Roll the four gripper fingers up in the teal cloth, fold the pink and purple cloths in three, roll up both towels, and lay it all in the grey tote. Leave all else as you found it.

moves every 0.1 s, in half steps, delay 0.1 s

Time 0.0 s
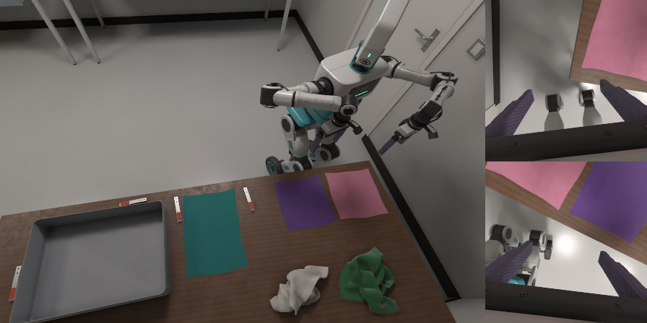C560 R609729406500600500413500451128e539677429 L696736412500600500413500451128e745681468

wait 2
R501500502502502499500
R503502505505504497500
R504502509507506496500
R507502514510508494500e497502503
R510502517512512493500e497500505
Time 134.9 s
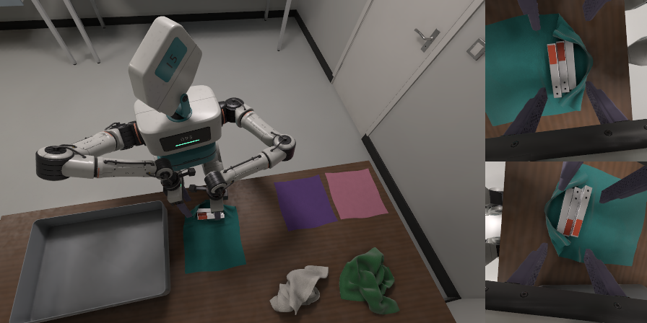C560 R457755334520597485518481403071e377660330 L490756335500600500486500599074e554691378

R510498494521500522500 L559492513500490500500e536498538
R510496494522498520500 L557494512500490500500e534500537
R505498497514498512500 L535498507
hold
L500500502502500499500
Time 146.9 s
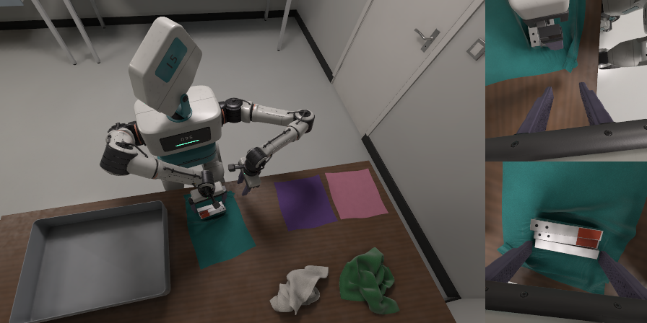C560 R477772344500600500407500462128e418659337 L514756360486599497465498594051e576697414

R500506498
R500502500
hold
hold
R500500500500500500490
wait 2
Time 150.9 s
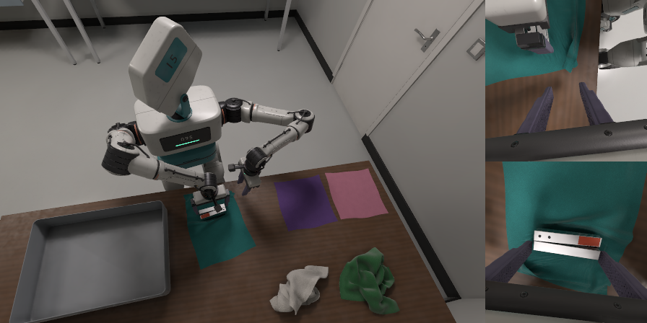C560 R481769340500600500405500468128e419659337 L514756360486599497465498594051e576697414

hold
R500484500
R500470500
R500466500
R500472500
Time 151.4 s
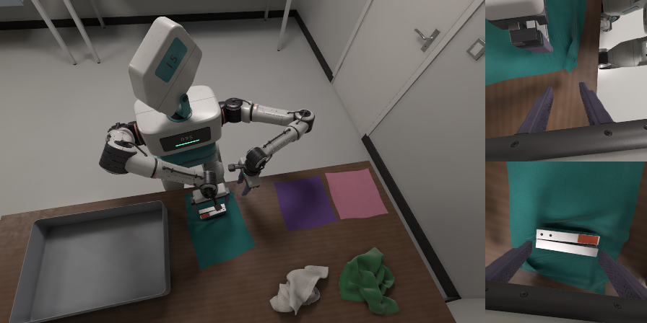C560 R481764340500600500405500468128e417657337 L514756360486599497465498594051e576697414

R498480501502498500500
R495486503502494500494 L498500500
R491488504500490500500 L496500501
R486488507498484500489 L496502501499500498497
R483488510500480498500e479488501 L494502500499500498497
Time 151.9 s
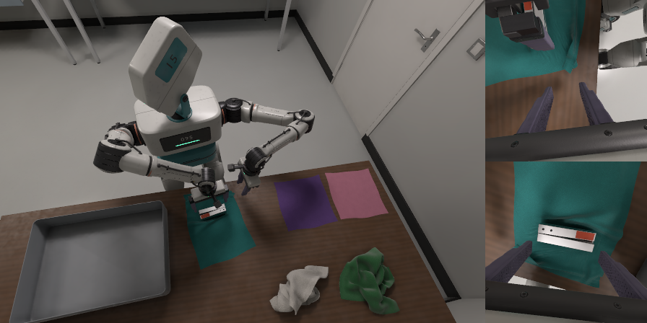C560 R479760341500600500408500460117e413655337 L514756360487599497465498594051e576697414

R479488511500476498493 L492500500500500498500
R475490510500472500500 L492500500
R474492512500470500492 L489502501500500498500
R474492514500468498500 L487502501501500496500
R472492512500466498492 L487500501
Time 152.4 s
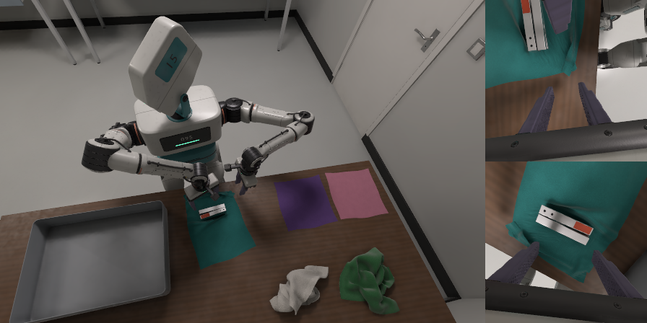C560 R472757344502600500422502437102e405654336 L511756360489599498465498594048e575696410

R472494512500466498500 L487500501500500498500
R472496512500464498492e468500494 L487502501501500496500
R473496510499464498500 L485502500
R476496506499466498494 L485502502500500498500
R478498505500466498500 L485502500500500498500
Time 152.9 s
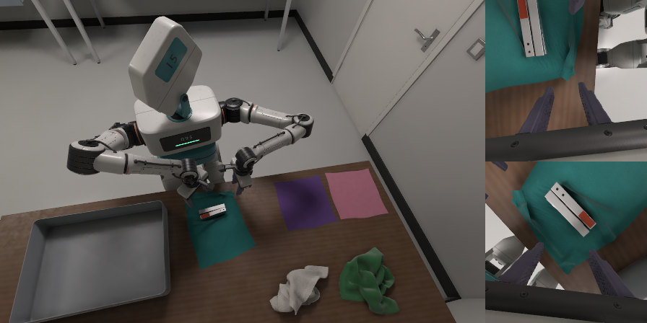C560 R465756347505600501448503415080e396654333 L507756360492600498465499594048e573695406

R481498503500468500495 L485504500501500496500
R481500501498470500500 L484504500
R483500502499470498494 L484504500500500498500
R485500500499468498500e477508494 L482506499500502498500
R486500499499468498495e479506495 L480510499500502498500e487492476
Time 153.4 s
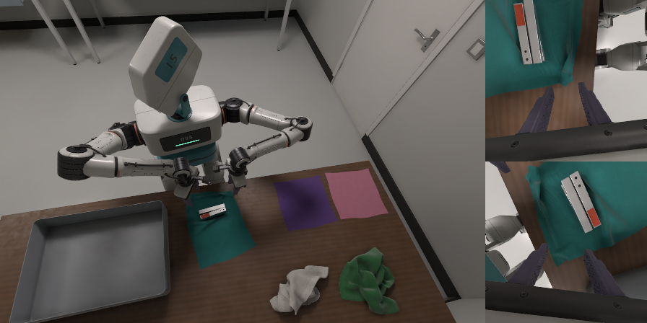C560 R460756347506600501476503403069e389657331 L503758360495600499465499594048e571694400

R486500499499468498500e479508493 L478512498500502498500
R485500500499468498495 L476512498501502496500
R485502500499468498500 L475514500501502496500
R486502499499468498496 L473516499500502498500
R488502499497466497500 L471516499500504498500
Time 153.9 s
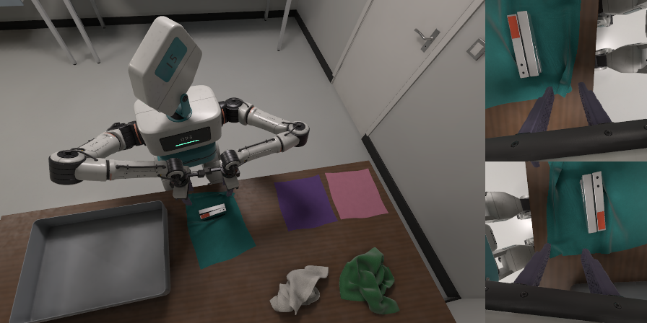C560 R456756347508600502507502400055e383661328 L496761360497600500467499594048e566693392

R488502499497466497495 L472516497
R488502499499466498500 L472518497500502498500
R490502498499468498500e484512496 L472518497499504496500
R494502499498480500500 L482510499
L494502500500500500500
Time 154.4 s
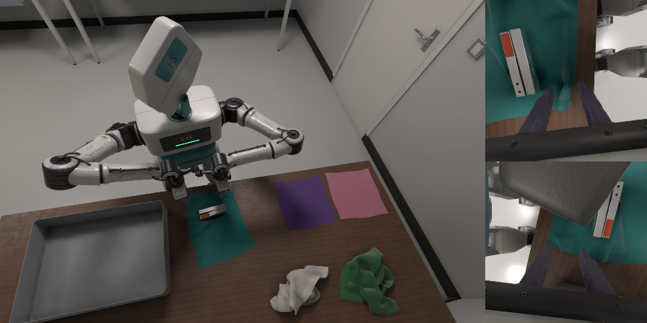C560 R453756347510599503535499406050e378664327 L489766359501600500470500595048e560694384

hold
hold
L508504500500516500500
L515510500500530500500
L516512500500532500500
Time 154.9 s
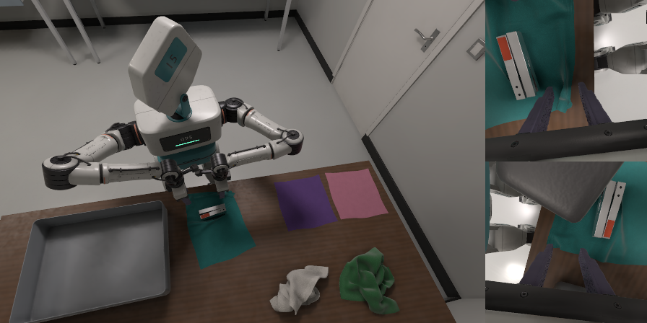C560 R453756347510599502535499406050e378664327 L490767359500600500480500598048e561695385

L512512501500528500500
L508514500500520500500
L506514500500512500500
L504514501500506500500
L500516500
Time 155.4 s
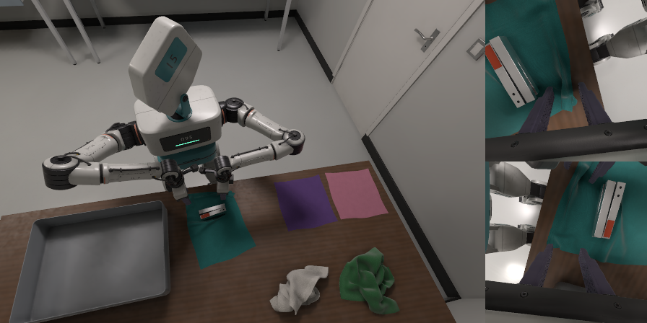C560 R453756347510599502535499406050e378664327 L493770360500600500497500600048e563698386

L500518500
L500516500
L500510500
Le500494500
hold
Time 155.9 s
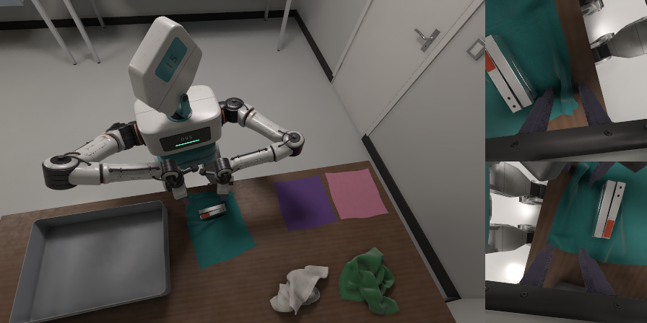C560 R453756347510599502535499406050e378664327 L493774359500600500497500600048e563699386

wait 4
L500500500500500500490
L500500498500500500482
hold
L500500498
hold
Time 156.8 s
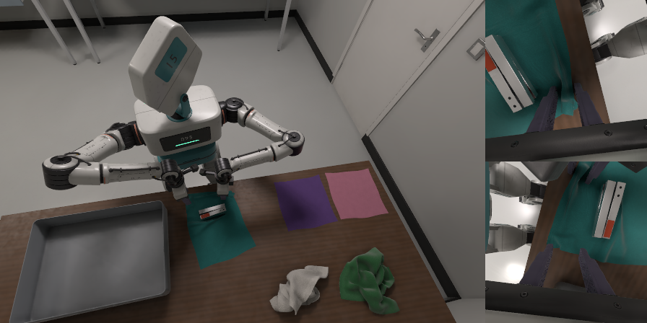C560 R453756347510599502535499406050e378664327 L493774359500600500497500600030e563699386

hold
L500500500500500500490
L500498498500500500490
hold
hold
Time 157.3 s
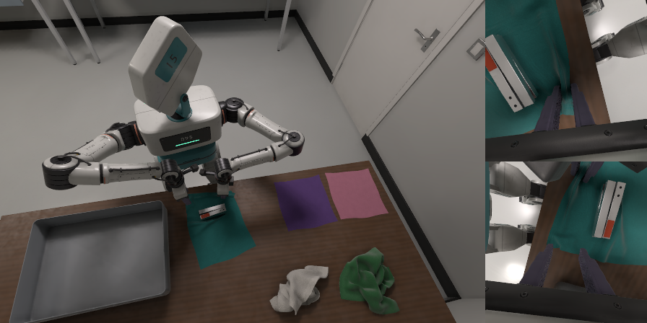C560 R453756347510599502535499406050e378664327 L493773359500600500497500600020e563699386

L500500500500500500492
hold
L500500498
hold
hold
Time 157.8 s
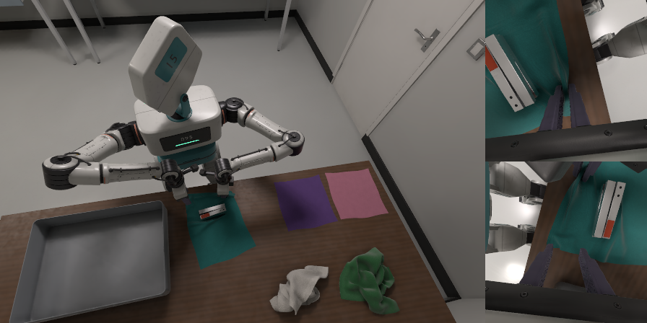C560 R453756347510599502535499406050e378664327 L493773359500600500497500600012e563699386

L500500500500500500496
hold
L500498498
hold
hold
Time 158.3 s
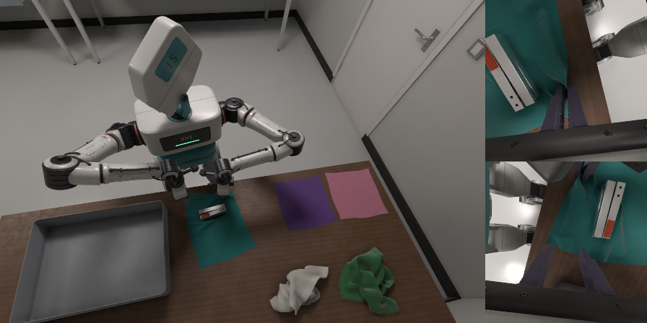C560 R453756347510599502535499406050e378664327 L493773358500600500497500600007e563698386

hold
hold
hold
hold
hold
hold
hold
hold
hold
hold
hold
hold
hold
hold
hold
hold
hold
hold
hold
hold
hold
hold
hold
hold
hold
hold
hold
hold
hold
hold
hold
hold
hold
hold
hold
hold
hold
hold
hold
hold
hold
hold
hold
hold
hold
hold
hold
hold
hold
L500498500
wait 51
L500492498500496500500
L500484498500494500500
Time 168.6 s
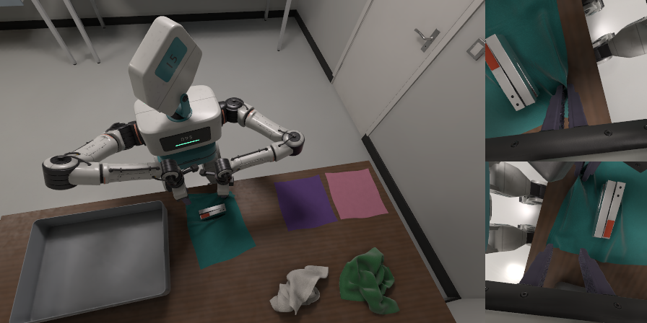C560 R453756347510599502535499406050e378664327 L493772358500600500496500600007e563698386

L500482500500494500500
L500482500500492500500
L500482498500492500500
L500482498500492500500
L501482496500490500500
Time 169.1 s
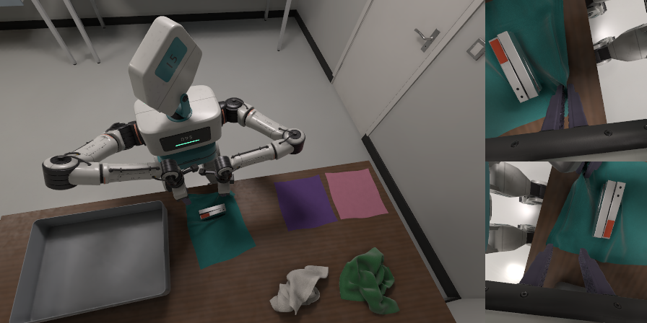C560 R453756347510599502535499406050e378664327 L493767358500600500489500599007e563695387

L501482496500490500500
L501484494500490500500
L502482492500490500500
L502482490500490500500
L504482491500488500500
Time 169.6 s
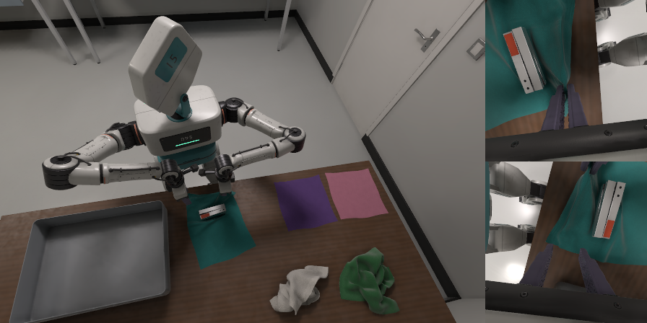C560 R453756347510599502535499406050e378664327 L494762356500600500479500598007e562693387

L505482489500488500500
L505482489500488500500
hold
L500496498
hold
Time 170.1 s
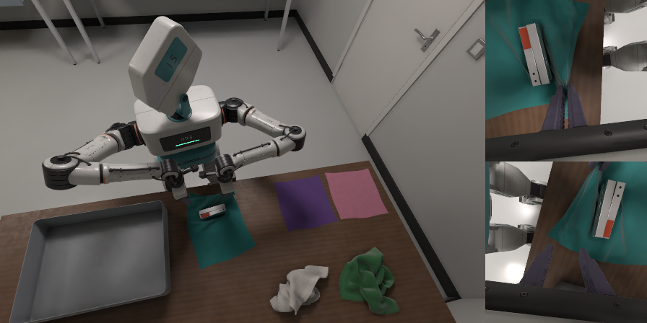C560 R453756347510599502535499406050e378664327 L494759354500600500471500596007e562692387

hold
hold
hold
hold
hold
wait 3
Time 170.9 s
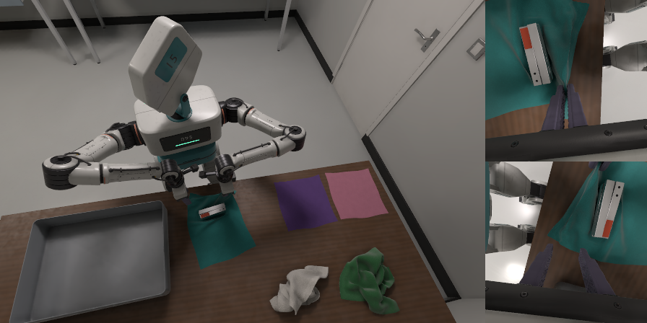C560 R453756347510599502535499406050e378664327 L494759354500600500471500596007e562692387

hold
hold
hold
hold
hold
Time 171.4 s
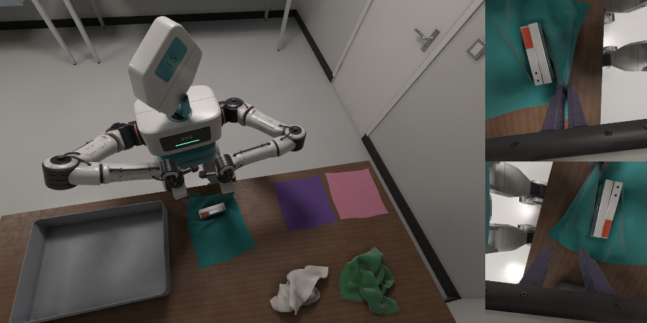C560 R453756347510599502535499406050e378664327 L494759354500600500471500596007e562692387

hold
hold
hold
hold
hold
hold
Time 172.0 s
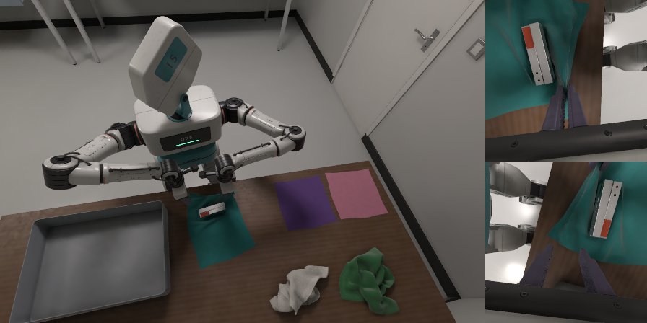C560 R453756347510599502535499406050e378664327 L494759354500600500471500596007e562692387

hold
R515504506500508500500
R531510510501518502500
R536512511501522504500
R536510513501522502500
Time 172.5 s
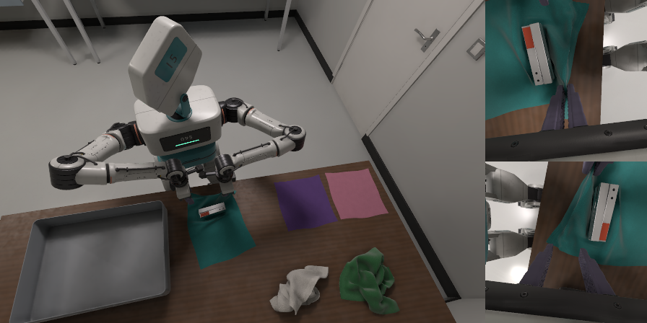C560 R458758349508600502525500403050e386663327 L494759354500600500471500596007e562692387

R534510513501520502500
R532510510501518502500e547490510
R521506507500512502500e529492507
Re508498502
R500500500
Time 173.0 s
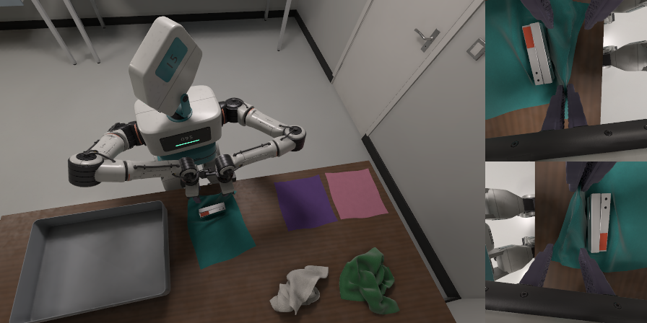C560 R465760351506600501512501401050e396661328 L494759354500600500471500596007e562692387

hold
hold
R501510511502512499493
R503522521502526499490
R503526521502524500500
R502524515500516500500
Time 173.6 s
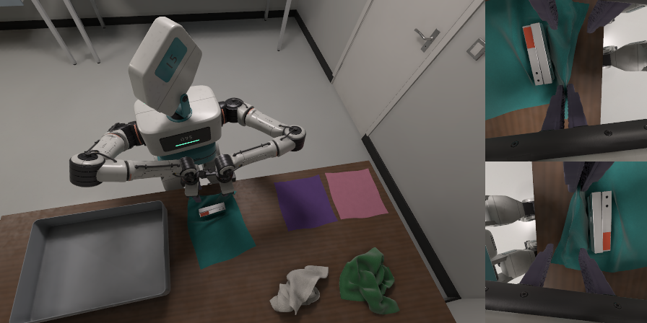C560 R465763354507600502500502400040e399661329 L494759354500600500471500596007e562692387

R500522506500508500500e517498504
R500522502e514500501
R500522500
R500522500
R500520500
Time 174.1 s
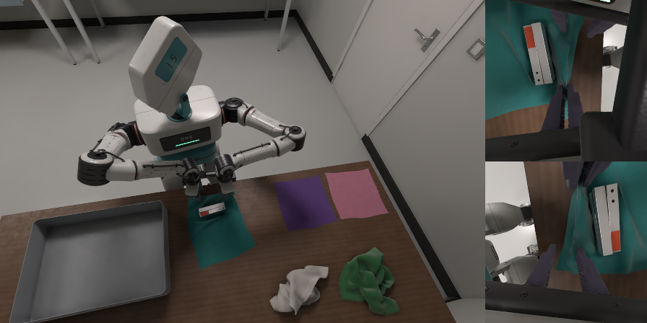C560 R465769355507600502495502400040e403662329 L494759354500600500471500596007e562692387

R500518500
R500510500
hold
R500500500
hold
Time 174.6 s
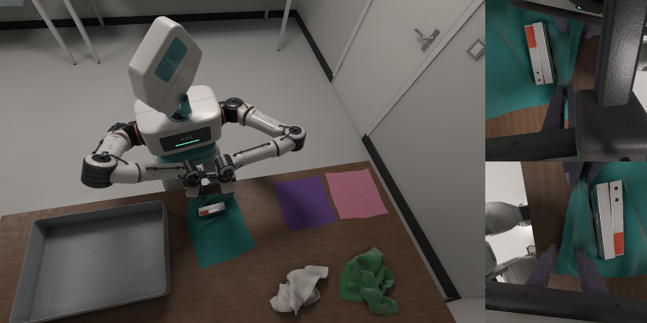C560 R466772355507600501495502400040e404663328 L494759354500600500471500596007e562692387

hold
hold
hold
hold
hold
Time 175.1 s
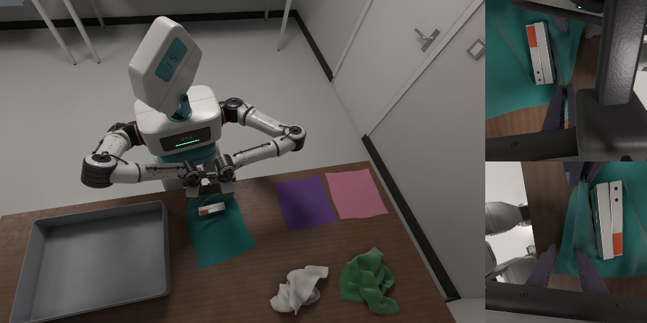C560 R465772355507600501495502400040e404663328 L494759354500600500471500596007e562692387

hold
hold
R501500496500500500494
R501500494500502500487
R501500494
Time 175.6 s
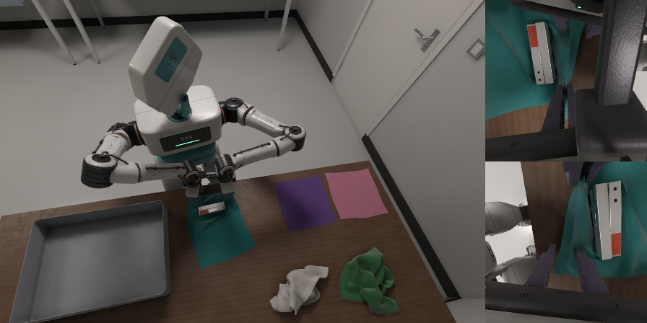C560 R466772355507600501495502400040e404663328 L494759354500600500471500596007e562692387

R501500494500500500480
R501498496
R501498496500500500489
R501498496
R501498496500500500495
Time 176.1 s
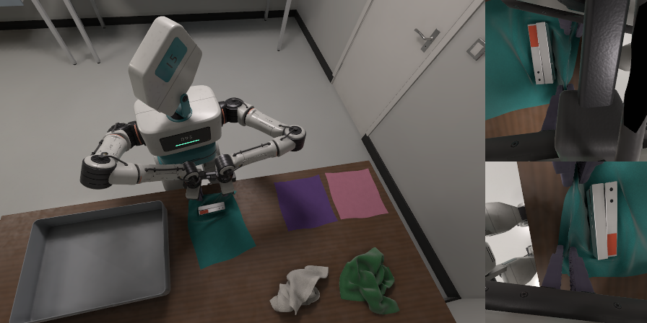C560 R466772353507600502494502400012e404663328 L494759354500600500471500596007e562692387

R500496498
R500496498500500500495
R500496498
hold
hold
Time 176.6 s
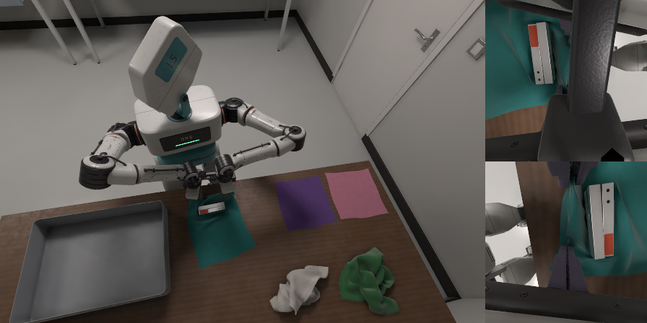C560 R466771353507600502494502400002e403663327 L494759354500600500471500596007e562692387

hold
R500498500
hold
hold
hold
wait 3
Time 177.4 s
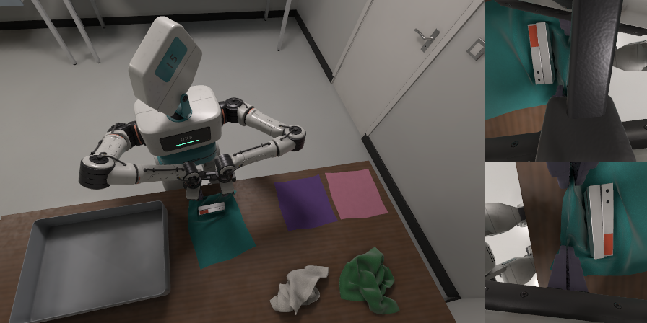C560 R466771353507600502494502400002e403663328 L494759354500600500471500596007e562692387

hold
R498488493500492500500 L502502499
R497478489500486500500 L502504499
R497476487498484500500 L503504497
R498478485498484500500 L503502495
R497480481498486500500 L506502493
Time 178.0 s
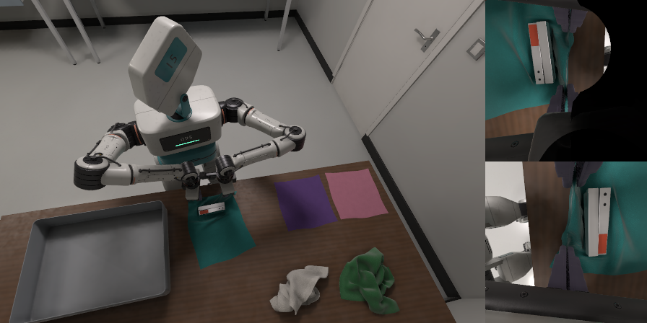C560 R465766350507600501506501400002e398663327 L495760353500600500471500596007e562692387

R499484481500486500500e485498500 L506502493
R499486479501486502500e484502496 L504502491502500500500
R498486477503488503500e484510492 L504500491504498501500
R498488475506490501500 L505500489508500500500
R498488475508490500500 L507500487510500501500
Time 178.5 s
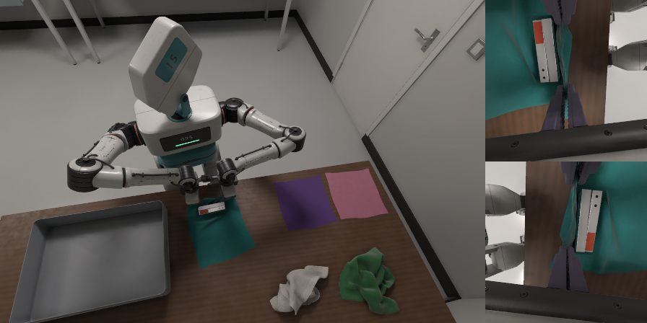C560 R465762344506600505518504402002e393665325 L497760351499600503471497596007e562693386

R500492475510490501500 L505500487512500503500
R500494475510490502500 L506500485512500503500
R502498476510492502500 L506502485510500502500
R502500478510492501500 L506502485510500502500
R501504480510492501500 L506504483510500501500e489500487
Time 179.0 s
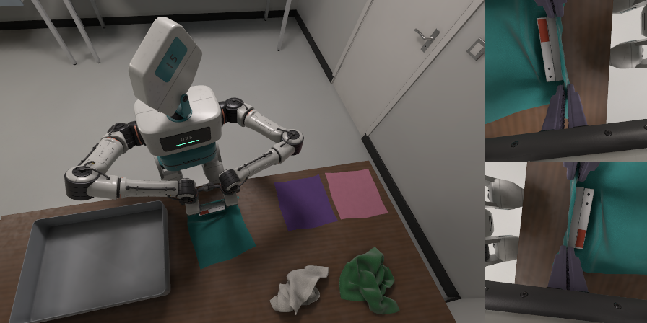C560 R465760337504599515526514405002e391672321 L498760347497599514471486595007e560695383

R503504480510494501500 L506506483512500501500e485500484
R503506480512494503500 L507508481512500503500
R502508482512496503500 L507508481512500503500
R502508482512498503500 L506510483512500501500
R502510482512500503500 L506512483512500501500
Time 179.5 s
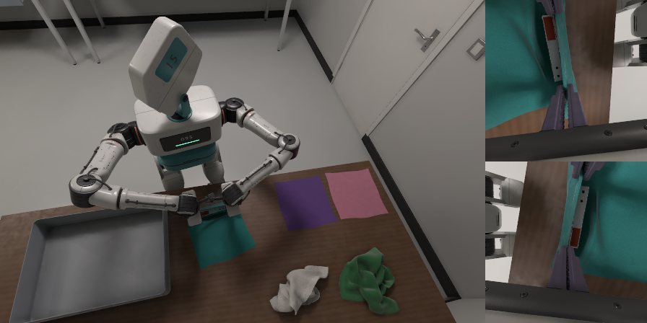C560 R466762332501596526530525408002e392679318 L500762342495597525472474592007e555697379

R504512483514500503500 L506514483512500503500
R502514484514500503500 L506514483512500503500
R501510490 L505508489
hold
hold
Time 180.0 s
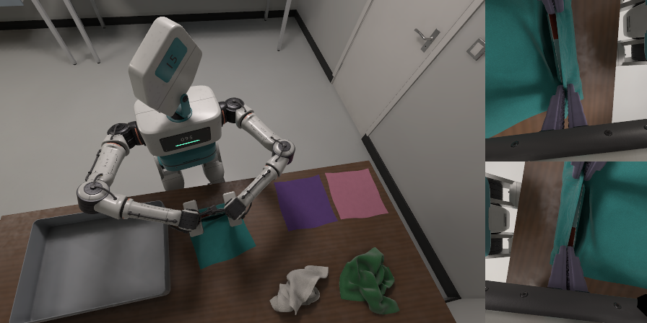C560 R467765329500594535529533410002e395684317 L501765338493594533473466590007e552699375

L502500500500500500500
R498500500500500500500
hold
hold
hold
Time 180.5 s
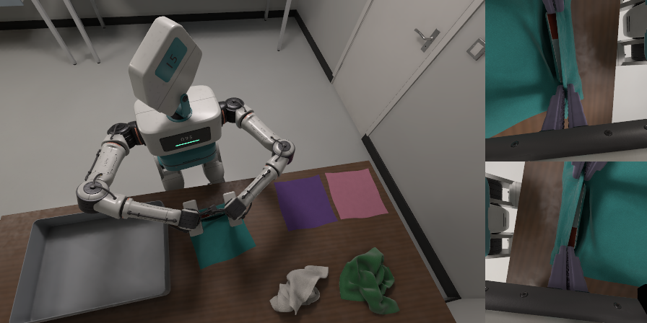C560 R467765329500594535529533410002e394684317 L501765338493594533473466590007e552699375

hold
L500500500500500500505
L500500498498500500509
L501498496
L504498493496500499517
L503500488494500499500
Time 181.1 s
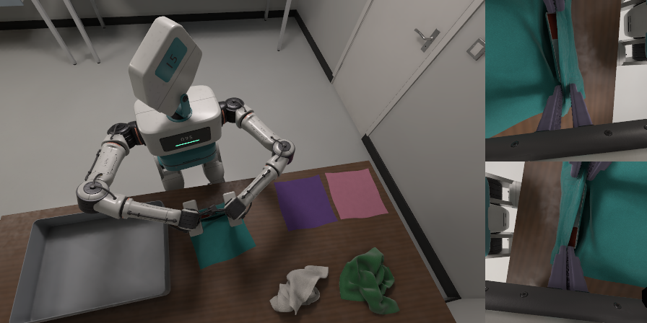C560 R466765329500594535529533410002e394684317 L501765338493594532473467590024e552699375

L503498486492500498506
L504496483488500497500
L504496483486500497505
L502490482484500498500
L500482484481498501505
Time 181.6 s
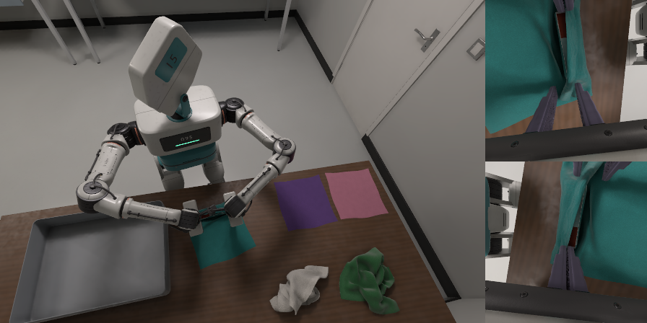C560 R466765329500594535529533410002e394684317 L502764334495597523472477593035e553698376

L500476485481498503500
L499474489482498506508e521482524
L493476494484500506500
L485482502486500505510
L477486511488498507500
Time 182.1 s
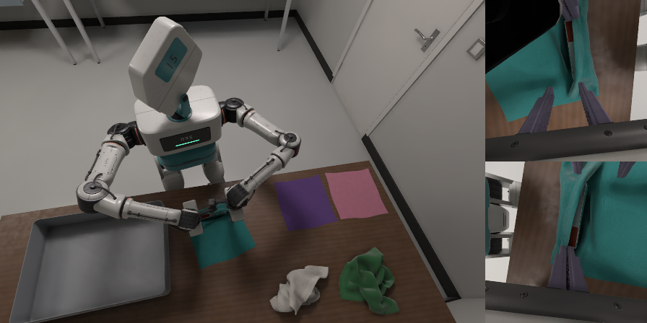C560 R466765329500594535529533410002e394684317 L501758331491599506471492595057e558694382

L469486517487498509512
L461488523489500510500
L458492527494500509500
L473498518496500507500
hold
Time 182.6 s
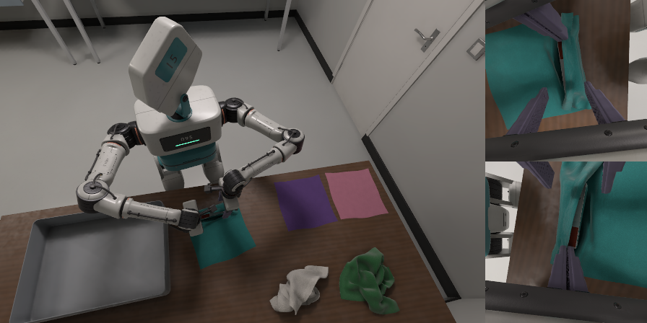C560 R466765329500594535529533410002e394684317 L492755336484599496471499596070e561694386

L500500502
hold
L500502500502500500494
L495516503498500508500
L492530506495500513490
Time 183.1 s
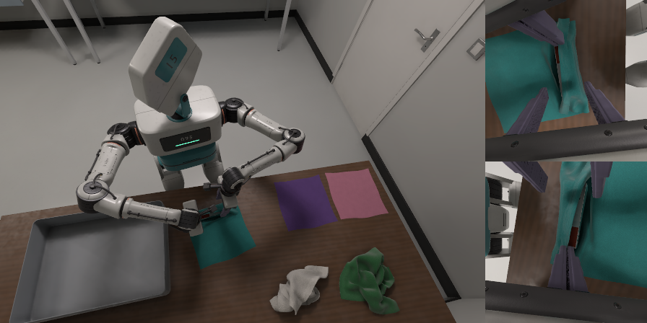C560 R466765329500594535529533410002e394684317 L491755336482598496471499596068e562696387

L492534508493500513500
L492532506496500509500
L493530502
L496528499500500502500
L494526499e502506500
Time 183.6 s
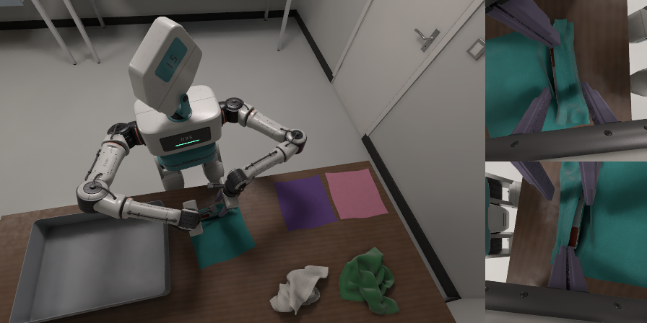C560 R466765329500594535529533410002e394684317 L489764338474596492471500596060e566702390

L496526501
L496524499
L496524499
L494520499
L496518499
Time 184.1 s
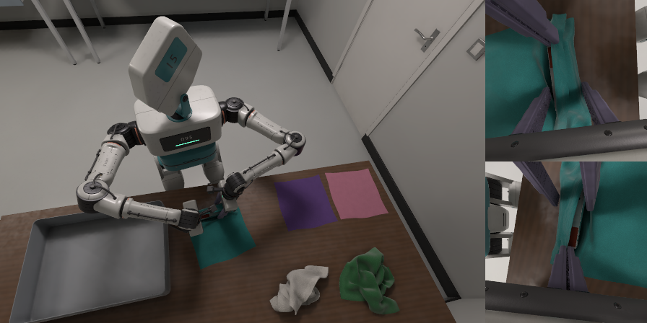C560 R466765329500594535529533410002e394684317 L488771338474596492471500596060e565704389

L498510500
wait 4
L500500500500500500492
hold
hold
hold
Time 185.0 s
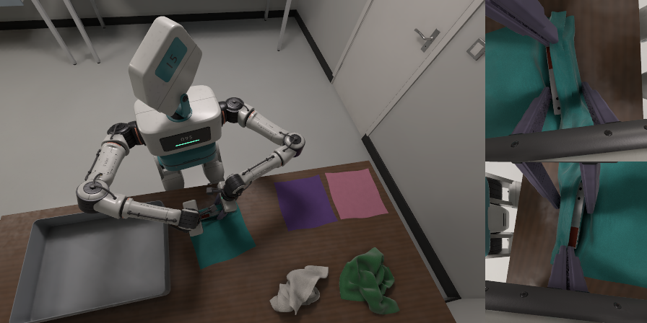C560 R466765329500594535529533410002e394684317 L487773338474596492471500596060e565705388

hold
hold
hold
hold
L500500498500500500492
hold
